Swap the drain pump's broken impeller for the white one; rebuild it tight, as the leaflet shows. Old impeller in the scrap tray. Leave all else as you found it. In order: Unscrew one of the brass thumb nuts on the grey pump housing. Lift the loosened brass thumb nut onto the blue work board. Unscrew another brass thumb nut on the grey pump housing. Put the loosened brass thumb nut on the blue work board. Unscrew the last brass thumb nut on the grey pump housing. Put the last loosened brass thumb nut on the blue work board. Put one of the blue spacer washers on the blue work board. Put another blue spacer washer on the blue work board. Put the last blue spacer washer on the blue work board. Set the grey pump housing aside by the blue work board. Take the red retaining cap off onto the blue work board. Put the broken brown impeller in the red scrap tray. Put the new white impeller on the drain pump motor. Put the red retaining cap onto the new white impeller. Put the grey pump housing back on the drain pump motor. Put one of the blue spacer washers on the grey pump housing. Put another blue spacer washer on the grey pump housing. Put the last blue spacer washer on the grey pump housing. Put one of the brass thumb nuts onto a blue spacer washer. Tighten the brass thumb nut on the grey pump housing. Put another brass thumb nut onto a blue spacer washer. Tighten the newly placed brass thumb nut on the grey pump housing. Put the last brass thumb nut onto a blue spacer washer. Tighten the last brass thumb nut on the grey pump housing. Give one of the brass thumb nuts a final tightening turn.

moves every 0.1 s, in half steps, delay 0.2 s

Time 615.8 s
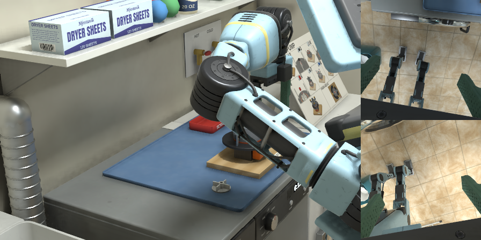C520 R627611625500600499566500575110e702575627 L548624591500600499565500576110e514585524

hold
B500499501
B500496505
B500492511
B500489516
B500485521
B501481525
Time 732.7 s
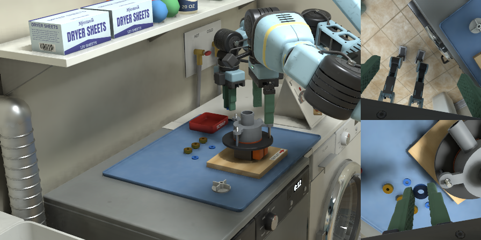C520 R532662706501600500546499411020e604603733 L543624589501600500490500600110e568585518

R476586546501496501500
R483590539
R485588530
R491574519500498503500
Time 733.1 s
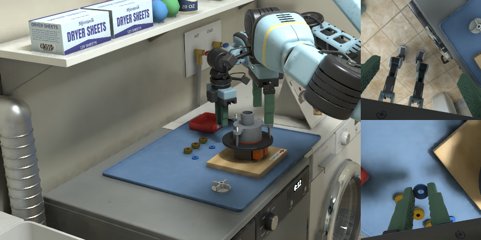C520 R527680717501600500547500412020e600605732 L543624589501600500490500600110e568585518

R496554507
R499532501500498500500
R499516499
R499506499
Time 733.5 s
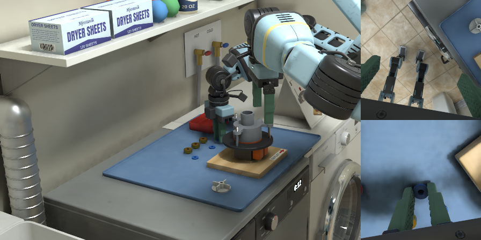C520 R525695720500600500548500412020e595608730 L543624589501600500490500600110e568585518

hold
hold
R500504500500500500514
Re503508503
hold
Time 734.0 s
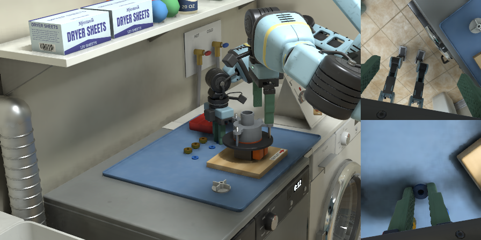C520 R525696720500600500549500413019e594608730 L543624589501600500490500600110e568585518

hold
R503496497500498500500
R503482497500492500500
R503456497500480500500
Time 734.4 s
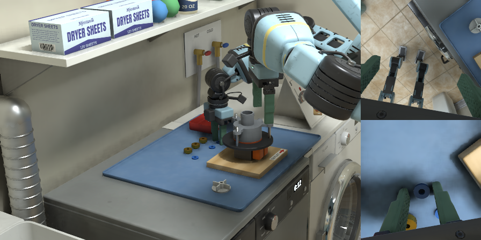C520 R525696720500600500549500413033e594609730 L543624589501600500490500600110e568585518

R504430493500460500500
R508414486500446500522
R513410474500442500500
R520412461500440500500
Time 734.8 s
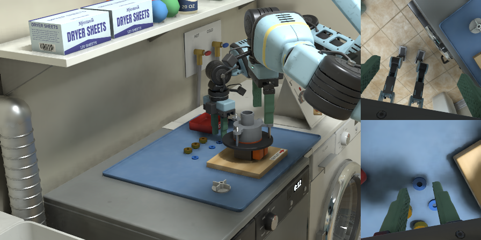C520 R525689720500600500558500419033e597607731 L543624589501600500490500600110e568585518

R524416451501436499500
R528424441500432497500e511492502
R532432431500432497500
R537444425500434497500
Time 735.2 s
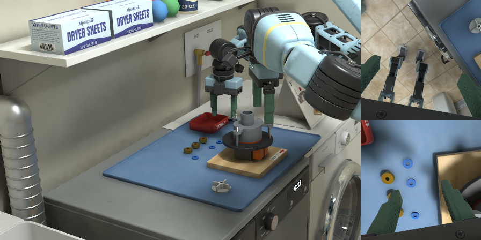C520 R529668712499600500591501458055e603605733 L543624589501600500490500600110e568585518

R538452421500434500500
R538464418500436500500
R537474420499438499500
R530488433500442497500
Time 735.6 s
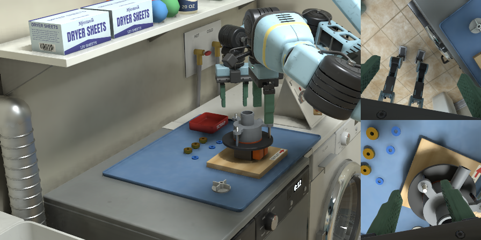C520 R537655696500600500600500508055e604602733 L543624589501600500490500600110e568585518

R521502454499444499500
R512508476499458499500
R505504491499480499500
hold
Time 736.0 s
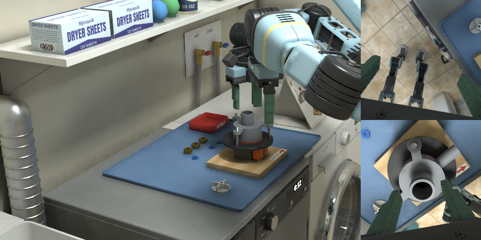C520 R543651681500600500586500551055e602597731 L543624589501600500490500600110e568585518

hold
R500514500
R500530500
R500540500
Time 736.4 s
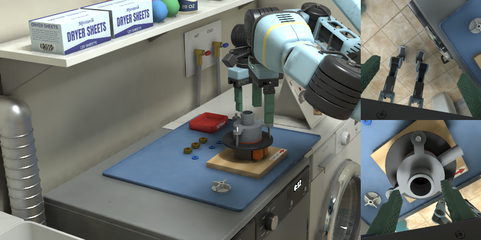C520 R544652680500600500581500559055e602597731 L543624589501600500490500600110e568585518

R500544500
R500534500
R500520500
R500508500
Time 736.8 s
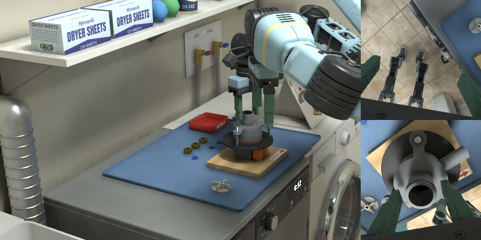C520 R544660680501600500581500559055e601599731 L543624589501600500490500600110e568585518

hold
hold
R500500500500500500460
R500500500500500500460
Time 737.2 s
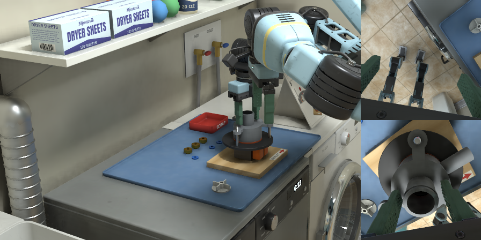C520 R544662680500600500581500559055e601600731 L543624589501600500490500600110e568585518

R500500500500500500460
R500500500500500500461
hold
hold
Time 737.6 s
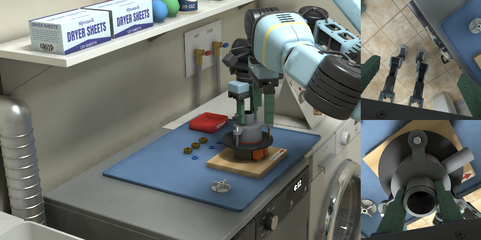C520 R544662680501600500581500559039e601600731 L543624589501600500490500600110e568585518

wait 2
R500490500
R500478500
R500470500
R500468500e503496500
R500468500e501494499
R499468499e500492497
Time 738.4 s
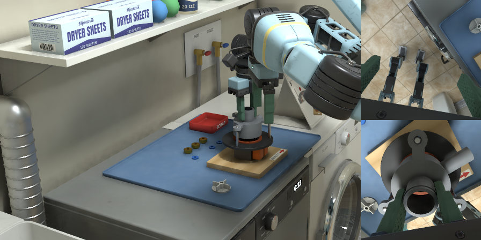C520 R544659680500600500581500559039e601599731 L543624589501600500490500600110e568585518

R493456496
R484446493
R464446483
R441458472
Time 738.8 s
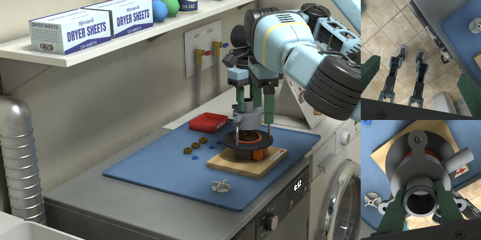C520 R543651680500600500581500558039e601597730 L543624589501600500490500600110e568585518

R420480463
R407502459
R407524459e423486439
R410542462
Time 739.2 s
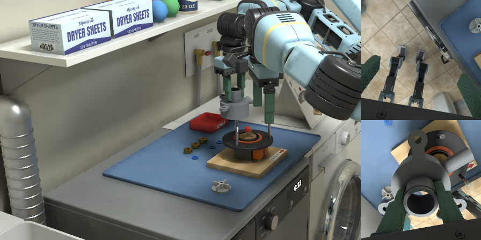C520 R534642676501600500581499558039e592586721 L543624589501600500490500600110e568585518

R417558466
R425568468
R435578472
R445586476
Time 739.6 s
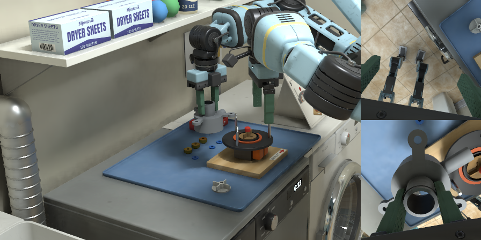C520 R512650666501600500581499558039e575585707 L543624589501600500490500600110e568585518

R458594483
R471596490
R484582496e477544489
R494560500
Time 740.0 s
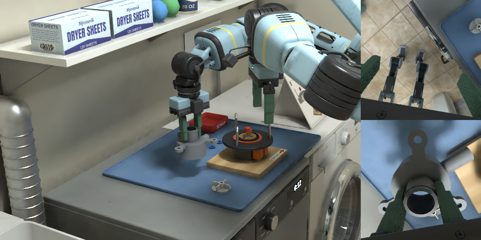C520 R500669661501600500581499558039e564593697 L543624589501600500490500600110e568585518

R499536501
R501518501
R500506500
hold
